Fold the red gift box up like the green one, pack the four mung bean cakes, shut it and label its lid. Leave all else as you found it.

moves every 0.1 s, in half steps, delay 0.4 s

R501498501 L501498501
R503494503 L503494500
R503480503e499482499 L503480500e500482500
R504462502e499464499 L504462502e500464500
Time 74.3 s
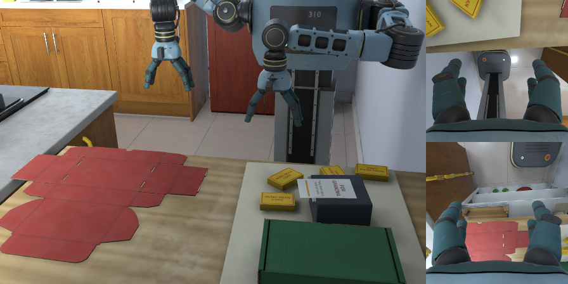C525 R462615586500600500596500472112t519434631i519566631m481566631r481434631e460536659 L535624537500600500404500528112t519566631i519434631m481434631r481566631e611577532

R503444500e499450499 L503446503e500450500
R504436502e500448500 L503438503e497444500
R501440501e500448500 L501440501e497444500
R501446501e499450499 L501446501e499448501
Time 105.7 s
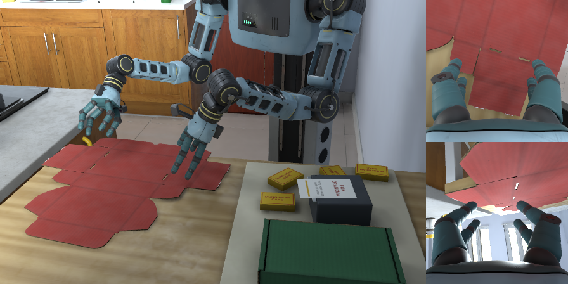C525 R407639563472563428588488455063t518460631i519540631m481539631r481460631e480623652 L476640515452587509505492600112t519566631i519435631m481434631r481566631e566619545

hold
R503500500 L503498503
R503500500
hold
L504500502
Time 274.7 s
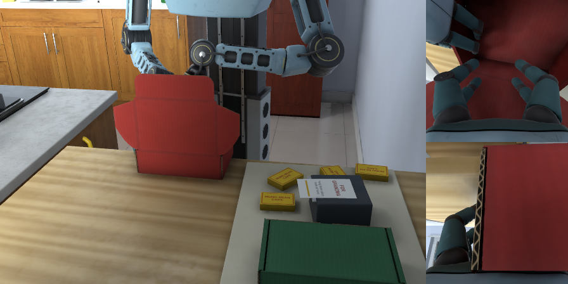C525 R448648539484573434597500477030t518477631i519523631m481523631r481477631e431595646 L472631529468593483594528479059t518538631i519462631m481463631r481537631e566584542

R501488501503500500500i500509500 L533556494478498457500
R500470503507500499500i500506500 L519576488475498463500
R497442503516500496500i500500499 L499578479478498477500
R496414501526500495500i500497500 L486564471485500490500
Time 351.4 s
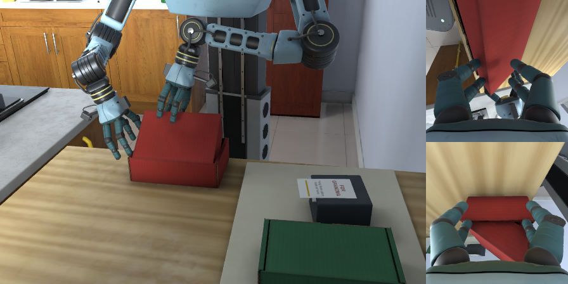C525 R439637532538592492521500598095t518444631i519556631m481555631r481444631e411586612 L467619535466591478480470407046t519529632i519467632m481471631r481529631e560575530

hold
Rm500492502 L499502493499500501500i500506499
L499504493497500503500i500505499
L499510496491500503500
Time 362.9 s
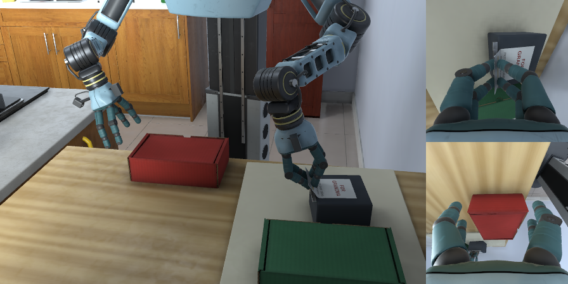C525 R435628533537593492522500598112t518434631i519566631m481566631r481434631e408584614 L546628464534594497594466493000t519506630i519494630m481494630r481506630e574563526

L518432502
L520430503501496499500
L514434506503492497500
L498446513507482499500
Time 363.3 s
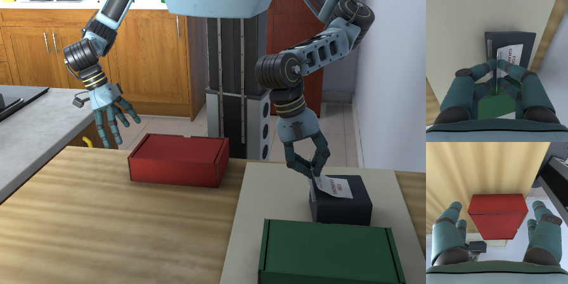C525 R434628533537593492522500598112t518434631i519566631m481566631r481434631e408584614 L547621464534594497594466493000t519506630i519494630m481494630r481506630e576561525

L480460522511470497500
L462476533514456497500e458492476
L450486540518446496500e452484473
L442492544520440498500e453474471
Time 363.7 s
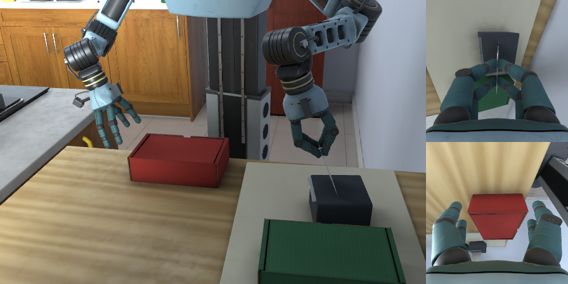C525 R435628533537593492522500598112t518434631i519566631m481566631r481434631e407584614 L550608464534594498594466495000t519507630i519494630m481494630r481506630e579557525

L441494545521438496500e455468474
L442494547521438496500e461466476
L445494547521438496500e464476482
L442494547520436498500e469486488
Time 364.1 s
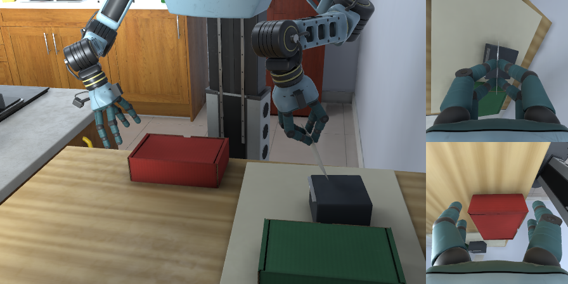C525 R434628533537593492522500598112t518434631i519566631m481566631r481434631e408584614 L544604469534593514592464514000t519507630i519494630m481494630r481506630e574555522

L442496547521436499500e476492492
L444496548521438499500e483494494
L444498548521438499500e493492496
L445498547520436498500e501498499
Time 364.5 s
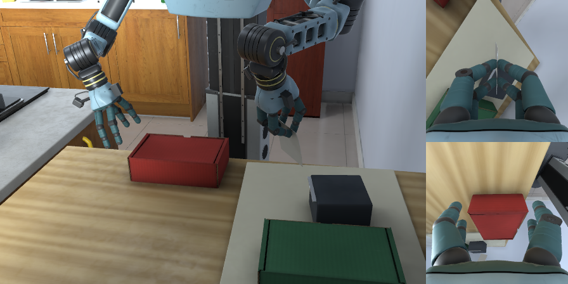C525 R434628533537593492522500598112t518434631i519566631m481566631r481434631e407585614 L532603478525588540578458545000t519507630i519494630m481494630r481506630e567550517

L445502547520436498500e510508504
L447504548521436499500
R500498503501502501500 L445508550521436499500m500509496
R501498501506516500500 L447510548521436499500
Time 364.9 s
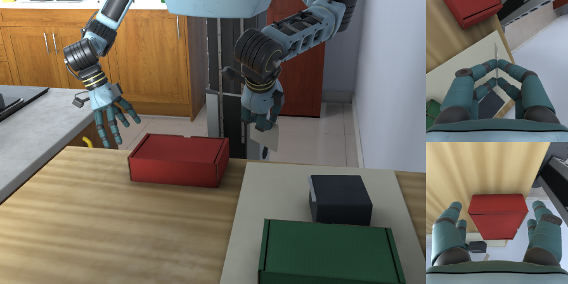C525 R434628533537593492522500598112t518434631i519566631m481566631r481434631e408584614 L522603487507582557556450566000t519507630i519494630m481494630r481506630e564549516

R501496501510534502500 L445514550521438499500
R504496502516552502500 L447518548521438499500
R504496502521564502500e524514499 L447520548521436499500
R506496503523570501500 L448520550521436499500
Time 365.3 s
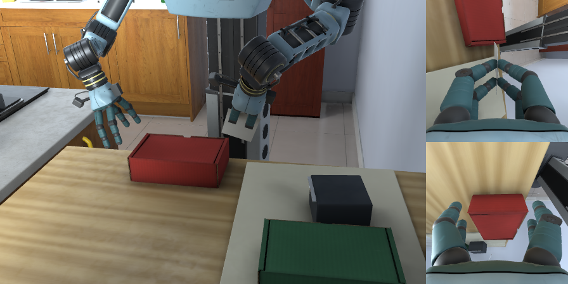C525 R434628533537593492523499597112t518434631i519566631m481566631r481434631e407585614 L511604495485575565527440575000t519507630i519494630m481494630r481506630e567551518

R504496502524572502500 L448520550521436499500
R506496500523572503500 L448520550521436499500
R506494500523572503500 L445522550520436498500
R506494500523572503500 L445522550520436498500
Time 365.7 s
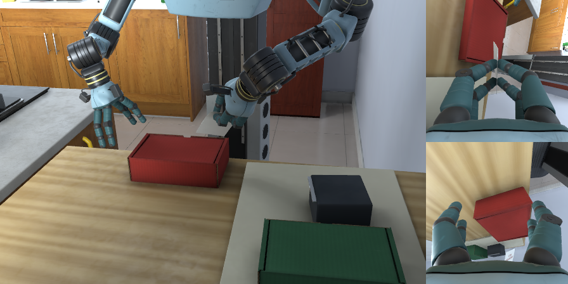C525 R435627533533594490553490584112t518434631i519566631m481566631r481434631e410586614 L501607503461567564497430571000t519507630i519494630m481494630r481506630e574555522

R504494502523574503500 L445522550520436498500
R504496502524574502500e536510485 L447522551520436498500
R504496502523572501500 L447522551520436498500
R504496502521570502500 L447520551518436499500
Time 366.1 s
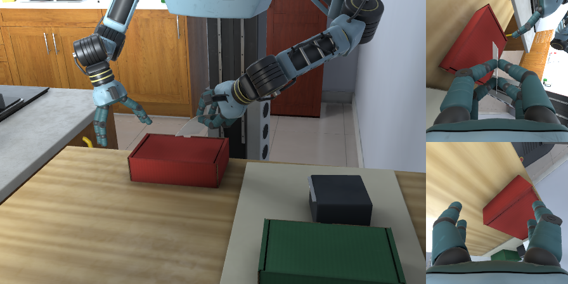C525 R436627532527596490584481551112t518434631i519566631m481566631r481434631e414588613 L491610511440560552471422555000t519507630i519494630m481494630r481506630e582558527

R504496502521566502500 L448518550518440499500
R501496501514546503500 L462510536513458502500
L481502521
hold
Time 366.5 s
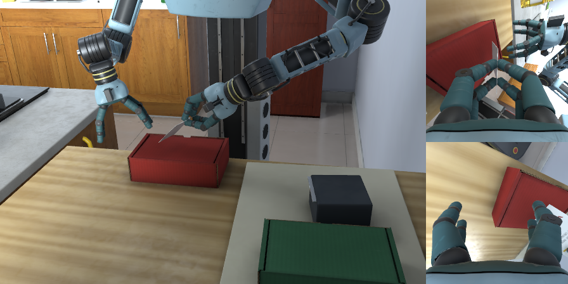C525 R436626532523597493597478506112t518434631i519566631m481566631r481434631e420590611 L481615519424557533451418530000t519507630i519494630m481494630r481506630e588560532

hold
hold
R510502499 L506510500
R520506498 L513520499
